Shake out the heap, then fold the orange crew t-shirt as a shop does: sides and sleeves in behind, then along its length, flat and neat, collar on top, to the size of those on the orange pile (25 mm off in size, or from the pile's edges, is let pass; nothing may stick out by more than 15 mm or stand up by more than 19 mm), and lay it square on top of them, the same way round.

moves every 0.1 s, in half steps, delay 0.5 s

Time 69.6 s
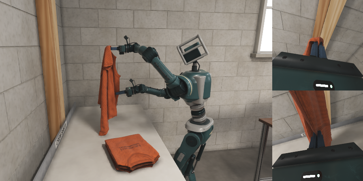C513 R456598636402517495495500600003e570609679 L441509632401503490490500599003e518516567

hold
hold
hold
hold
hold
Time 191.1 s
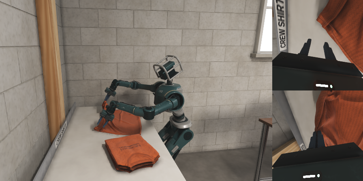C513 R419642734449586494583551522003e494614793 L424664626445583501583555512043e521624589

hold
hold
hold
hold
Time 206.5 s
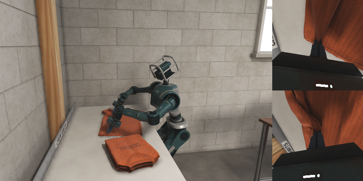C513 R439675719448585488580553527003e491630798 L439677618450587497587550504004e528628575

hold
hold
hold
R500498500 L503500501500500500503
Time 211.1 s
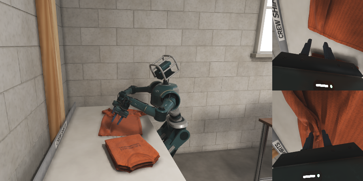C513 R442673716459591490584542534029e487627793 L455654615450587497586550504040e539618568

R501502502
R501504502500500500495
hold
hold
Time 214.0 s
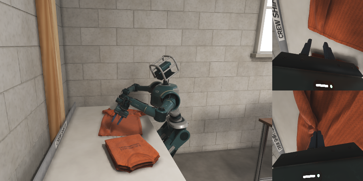C513 R450667723458588480567545558002e495624805 L455654615450587497586550504040e539619568

R520498517497488495500
R518504518497488495500
R514508520498488496500
R514510520499488498500
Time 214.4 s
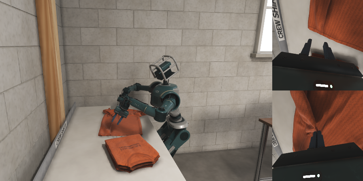C513 R454666727464590475563543564002e501623810 L455654615450587497586550504040e539619568

R514510520500488500500
R514512520502488499500
R513512520502488499500
R513510520499488498500
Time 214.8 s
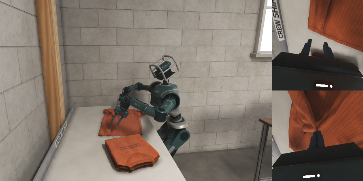C513 R458667730470590470559543569002e506622815 L455654615450587497586550504040e539619568

R513510520499488498500
R513510520500488500500
R514510518500490500500
R508506512500494500500
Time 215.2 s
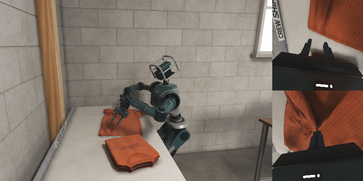C513 R461669735473591467553542574002e511622819 L455654615450587497586550504040e539619568

hold
hold
R500500500
hold
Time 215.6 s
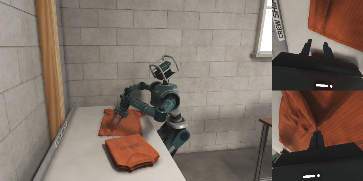C513 R464671739477591465546542578002e517622822 L455654615450587497586550504040e539619568

R501502502498498501500
R505510506495492503500
R509516509491486505500
R509518509491484505500
R509516509491484505500
R510516511491484505500
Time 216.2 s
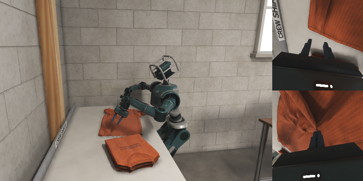C513 R465671740477591464545542579002e518622823 L455654615450587497586550504040e539619568

R509514509491486505500
hold
hold
hold
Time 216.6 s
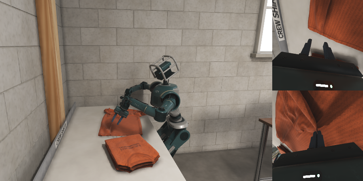C513 R466674741478588458537548580002e523621825 L455654615450587497586550504040e539619568

hold
hold
hold
R502500499
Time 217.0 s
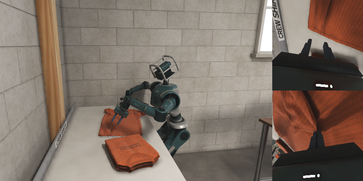C513 R468677743480585451529553580002e528621827 L455654615450587497586550504040e539619568

hold
hold
hold
R500500500500500500522
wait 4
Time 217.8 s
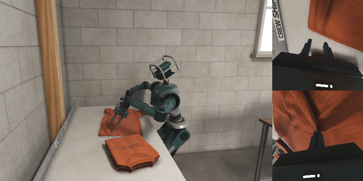C513 R468677742480585451529553580002e528621827 L455654615450587497586550504040e539619568

hold
R501498502
R505494511
R510488520500500500504
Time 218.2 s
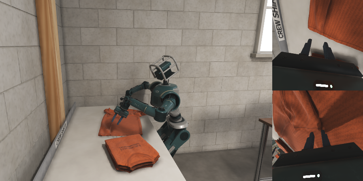C513 R468677742480585451529553580024e528621827 L455654615450587497586550504040e539619568

R513484525
R513482525503500501503
R504476525509502500500
R494468523517504498503
R488462524521504498500
R488462524524504499503
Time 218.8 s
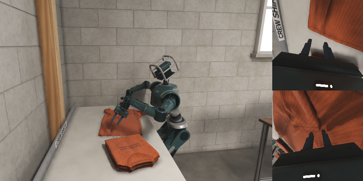C513 R470675745480585451529553580028e530620827 L455654615450587497586550504040e539619568

R489462526524504499500
R489462526524506499500
R488462524523506497500
R489466522521504498500
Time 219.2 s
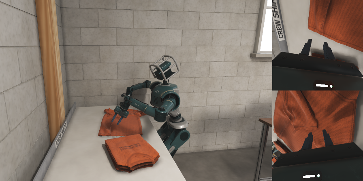C513 R470669751480589459531546583034e533618828 L455654615450587497586550504040e539619568

R494480514515502499500
R498492505506502499503e492494497
R500498500500500500500e498494501
R500500500e501494502 L500500500
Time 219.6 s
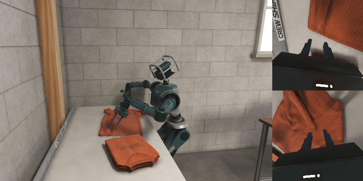C513 R467661756479595476534530589037e528618827 L455654615450587497586550504040e539619568

R500502500
hold
hold
hold
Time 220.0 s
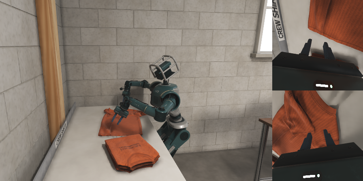C513 R466657759480597484536522591040e524617825 L455654615450587497586550504040e539619568

R474502498499514498500
R447504498499528498500
R435504495497534499500
R437504496498534501503
R437504496498534501500
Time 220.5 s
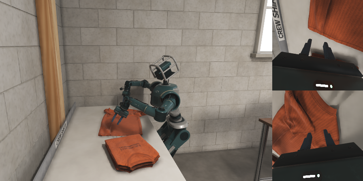C513 R466657759479597484535523591040e524616826 L455654615450587497586550504040e539619568

R436504497497532499500
R437504496497532499500
R437504496498534501500
R437504496498534501500
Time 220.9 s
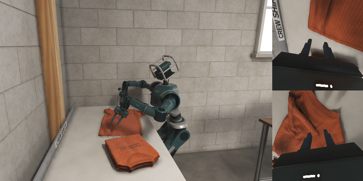C513 R457658758478597486549523584040e517617822 L455654615450587497586550504040e539619568

R437504496498534501500
R438504498500532500503e459494463
R438504498499532498500
R437502496498534501500
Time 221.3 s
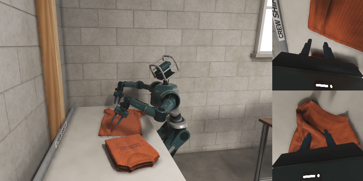C513 R444659757476597491568524569043e508619817 L455654615450587497586550504040e539619568

R442504496498532501500
R463502499498518501500
hold
hold
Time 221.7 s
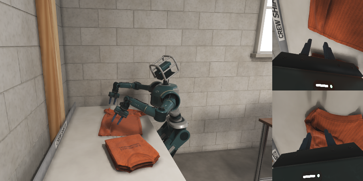C513 R430660757474597496583524550046e499619809 L455654615450587497586550504040e539619568

hold
R489520492499506489497
R478540487498510479493
R472550485498512474500
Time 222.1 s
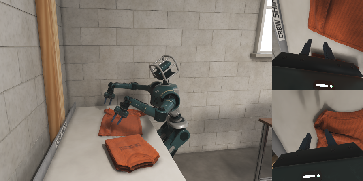C513 R419660756475597501592524531046e492619801 L455654615450587497586550504040e539619568

R476548488497510477500
R485538492497506486500
R494532496
R498528501
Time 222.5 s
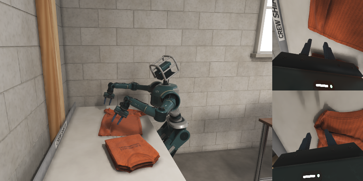C513 R418661756477597500593522530043e491619800 L455654615450587497586550504040e539619568

R500528500
R499526498
R500526500
R500518500
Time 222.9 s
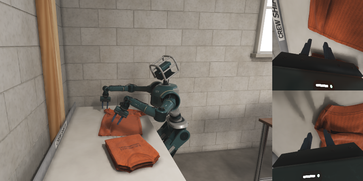C513 R413671753493600500597507523039e484622788 L455654615450587497586550504040e539619568

hold
hold
hold
R498500501502500499493
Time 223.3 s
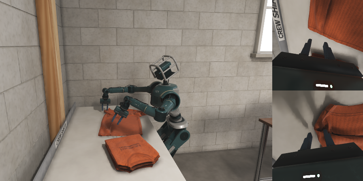C513 R413677753493600500597507523039e484625788 L455654615450587497586550504040e539619568

R500500500
R500500500500500500500
hold
R500500500
R500500500500500500492
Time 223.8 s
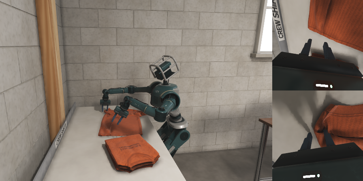C513 R413679753493600500597507523039e484626788 L455654615450587497586550504040e539619568

hold
R503500501500500500497
R502500499500500500490
hold
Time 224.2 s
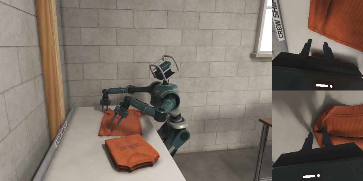C513 R413679753493600500597507523032e484626787 L455654615450587497586550504040e539619568

R500500500500500500509
R500500500
hold
R500502500500500500490
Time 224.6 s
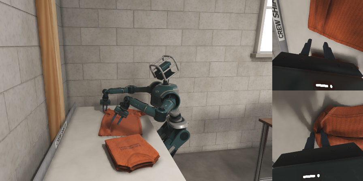C513 R413679753493600500597507523021e484626788 L455654615450587497586550504040e539619568

R502502499500500500490
hold
R500500500
R500500500500500500495
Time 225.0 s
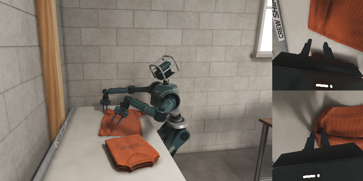C513 R413679753493600500597507523023e484626788 L455654615450587497586550504040e539619568

R500500500
hold
R501500502
hold
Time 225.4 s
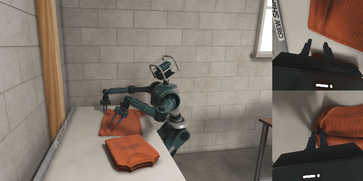C513 R413679753493600500597507523014e484626788 L455654615450587497586550504040e539619568

hold
R502502499
hold
hold
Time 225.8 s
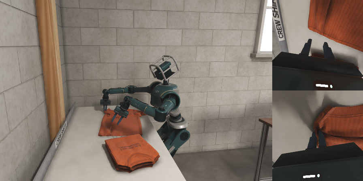C513 R413679753493600500597507523009e484626788 L455654615450587497586550504040e539619568

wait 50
R497498508
R497494515
R496492518e501486506
R495492516e500486504
R495492516e502496504
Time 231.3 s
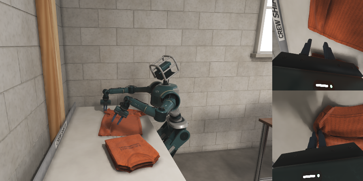C513 R414679753493600500597507523009e484626788 L455654615450587497586550504040e539619568

R496496518500500500495e502500504
R496500518
R497502517
R497504517
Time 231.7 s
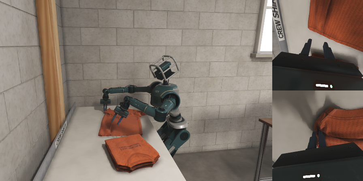C513 R413678756493600500597507523008e484625789 L455654615450587497586550504040e539619568

R497506517
R497506517
R497504517
R499502512
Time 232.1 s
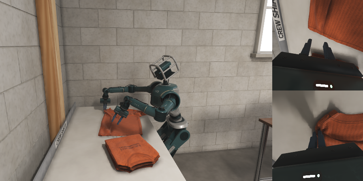C513 R412677759493600500597507523006e485624790 L455654615450587497586550504040e539619568

hold
hold
hold
hold
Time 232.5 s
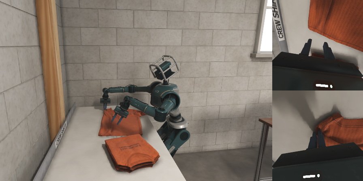C513 R412678763493600500597507523006e485624791 L455654615450587497586550504040e539619568

hold
R502502499500500500510
R502504499500500500511
R503504501
R503502501500500500508
R503502501
R504502500500500500508
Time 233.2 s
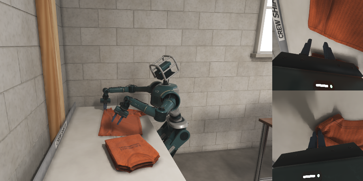C513 R412678764493600500597507523006e486624791 L455654615450587497586550504040e539619568

R504502500
R503502501
hold
R500502500
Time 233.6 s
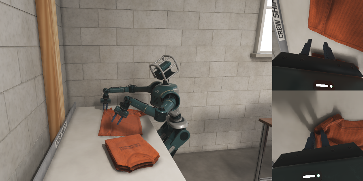C513 R412679764493600500597507523025e486625792 L455654615450587497586550504040e539619568

hold
hold
R510478502500500500505
R521456501500500500506
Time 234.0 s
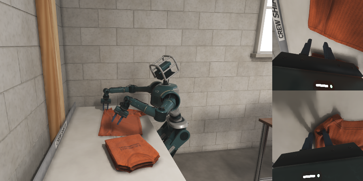C513 R413679764493600500597507523033e487625793 L455654615450587497586550504040e539619568

R534446501501494502500
R543450496502486504500
R547452496500482504500
R549452495500482504500
R549452495500482504500e531476538
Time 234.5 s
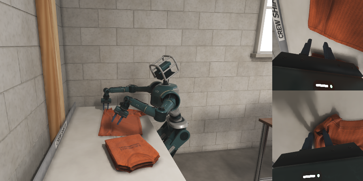C513 R414677764493600500597507523038e487625793 L455654615450587497586550504040e539619568

R549452495502482504503e528476533
R549452495502482504500
R546456494502484504500
R530472498501490502500
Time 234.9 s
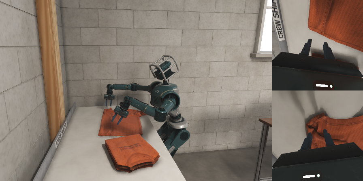C513 R423666764490599500594510532039e492621801 L455654615450587497586550504040e539619568

hold
hold
hold
B499501500
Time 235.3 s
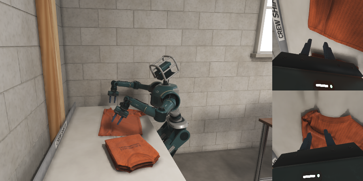C513 R434656762486599499589513544042e498617809 L455654615450587497587550504040e539619568

B492504500
B479511500
R504498498 B466519500
B456525500
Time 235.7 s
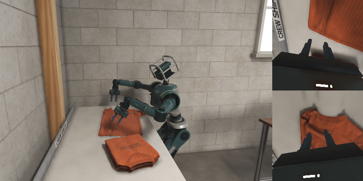C513 R436654762486599499587513547042e500616811 L455654615450587497586550504040e539619568

B453527501
B456525501
B465520500
B478512500
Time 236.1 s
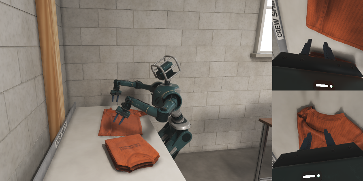C513 R442654760486599499587512547042e504616809 L460654613450587497587550504040e543619567

hold
hold
hold
hold
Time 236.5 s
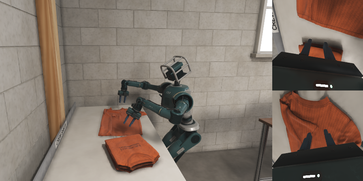C513 R463654752486599499587513547042e524616801 L481654604450586497586550505040e564619559

hold
hold
R537508493500500496500 L517508511502500490500
R573514485501498493500 L533514521502500481500
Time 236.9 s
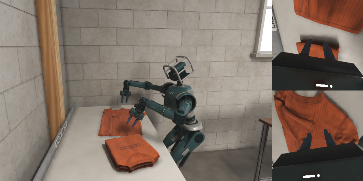C513 R466654750486599499587513547042e530616799 L485654603450587497586550504040e570619556

R590516483501498493500 L541516528502500477500
R590516483500498491497 L539516527502500477500
R590516483500498491500 L539516527501500475500
R590516483502500490500 L540516526501498475500
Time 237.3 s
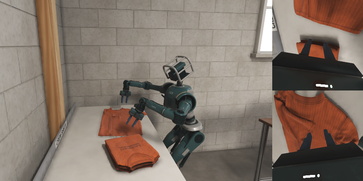C513 R467654750486599499587513547042e530616799 L485654603451587497587549505040e569619556

R590518483502500490500 L540516526503498476500
R590518483499498489500 L540518526503500476500
R590516483499498489500 L540516526502500477500
R590516483502498490500e517494511 L540516526502500477500
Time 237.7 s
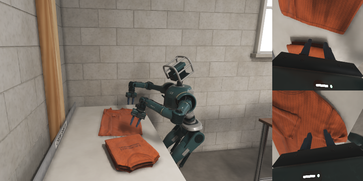C513 R486657747492600499587507548039e536618804 L493658609466594498594534505040e567619558

R589516481502498490497 L540516526502500477500e484498508
R583514482500500491500 L537514524502498477500e484496508
R554510491499500494500 L523506518502500486500e487500509
R519504497
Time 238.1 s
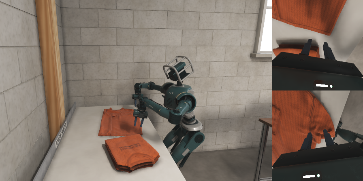C513 R505661743498600500587501549039e542618808 L502661614483599499598517506040e563619559

hold
hold
hold
hold
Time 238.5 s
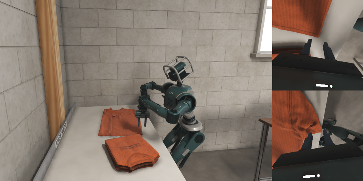C513 R523664740504600501587496550036e545618810 L510664619499600500600501507040e559619561

hold
hold
R498500501
hold
hold
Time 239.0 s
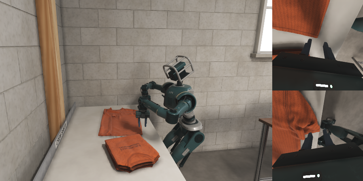C513 R523664740505600501587495550036e546617810 L511664620500600500600500506040e559620562

hold
R497522499 L496522506
R497544499 L493544513
R499554498 L490556516
R499550498 L491552513
R499538498 L495540507
R498526501500500500500 L499528503
R501520502 L498522501
